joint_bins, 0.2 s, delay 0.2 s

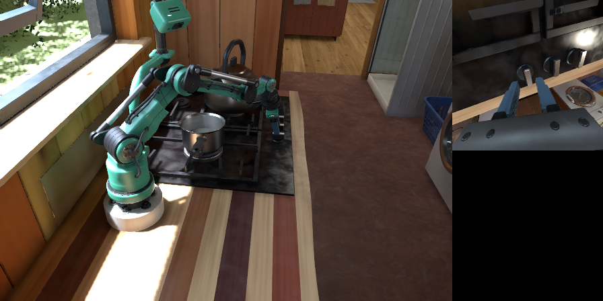R joints -46 56 114 0 70 48, 351 371 969, 24 26 -94, 0 96 26, 27. Camera 305 -620 1529, -10 82 -56, 99 13 1

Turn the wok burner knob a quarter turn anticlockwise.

128 140 131 128 128 128 89
